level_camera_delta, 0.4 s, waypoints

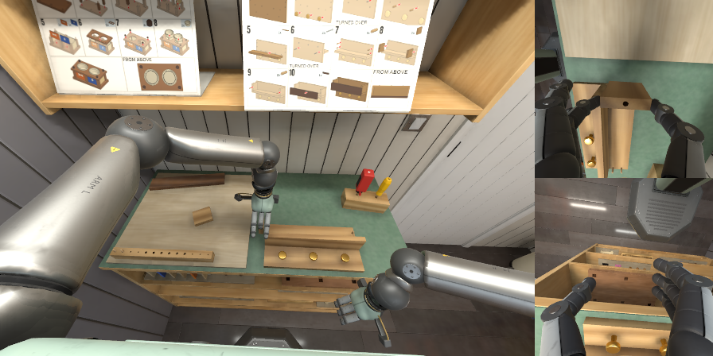R 286 751 114, -1 100 -1, -99 -1 -16, 83, tips 0 -51 145, 23 50 147, 0 49 147, -23 50 147. L -22 649 401, -6 100 0, 7 1 100, 66, tips 0 45 145, 23 -78 145, 0 -39 146, -23 -79 145. Base. Head 2 47. Camera 1651, 0 73 68, 100 0 0

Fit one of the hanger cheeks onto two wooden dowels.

R500500500500500500501t500500500i500500500m500500500r500500500 L517510492500501500485t500485499i500500500m500521496r500500500 B500500500 E499500
